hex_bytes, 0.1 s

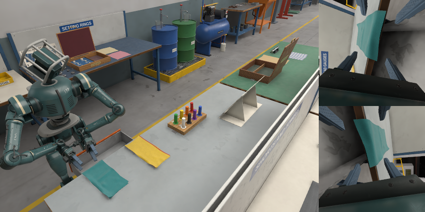R -531 1057 959, 75 38 -54, 28 -92 -25, 68. L -455 1059 1040, 57 37 -73, -27 93 26, 82. Base. Camera 1889, -2 54 84, 100 3 0

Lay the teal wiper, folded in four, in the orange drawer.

7FF80E8537EB7FE7FA5907F67EF85680080080040E800800800
